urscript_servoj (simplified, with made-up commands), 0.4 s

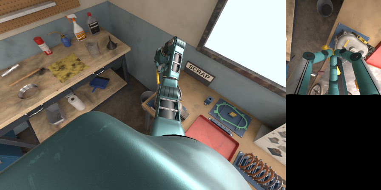R joints -33 52 61 31 -86 134, 546 365 311, 0 0 -100, -10 -99 0, 5, tips 0 -12 151, 9 5 152, -9 5 152. Torso joints 841. Base. Camera 78 49 900, 36 37 -86, 72 -69 0
servoj([-0.5681, 0.9048, 1.0699, 0.5344, -1.5041, 2.3350])
rq_move(247)
set_thumb([0.000, -0.012, 0.151])
set_index([0.009, 0.005, 0.152])
set_middle([-0.009, 0.005, 0.152])
set_torso([0.841])
set_base([0.000, 0.000, 0.0000])

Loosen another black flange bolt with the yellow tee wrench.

servoj([-0.5694, 0.7977, 1.3236, 0.5338, -1.6327, 2.4116])
rq_move(184)
set_thumb([0.000, -0.029, 0.152])
set_index([0.025, 0.014, 0.153])
set_middle([-0.025, 0.014, 0.152])
